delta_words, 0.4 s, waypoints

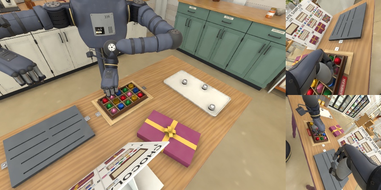R -372 335 364, 0 100 0, 98 0 -19, 0, tips 17 35 107, 18 58 108, 7 43 74, -10 40 66, -21 39 60. L -149 491 467, 0 100 0, 6 0 100, 0, tips 21 -44 80, 18 -48 125, 6 -44 75, -10 -40 66, -22 -38 60. Base. Camera 515, 3 72 69, 100 -4 0

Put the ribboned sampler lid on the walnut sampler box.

R right 0 open 1t500500500i500500500m500501500r500500499l500501499 L left 1 up 14t500500501i500500500m500500501r500500500l500500500 B500500500
